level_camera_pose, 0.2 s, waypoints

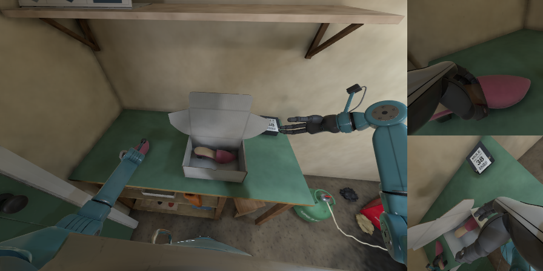R 313 350 370, -96 20 20, 27 86 42, 86, tips 15 -4 124, 21 98 125, 4 97 125. L -384 649 427, 6 88 47, 99 0 -12, 51, tips 15 -15 124, 21 -86 125, 4 -76 125. Base. Head 6 48. Camera 1476, 0 74 67, 100 0 0
R578588342404520520527586542086t500500500i500500500m500500500 L404662357506588547599500488051t500500500i500500500m500500500 B500500500 E500500

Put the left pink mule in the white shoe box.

L405655355506588547599500488033t502487499i500512500m500505500 E501500
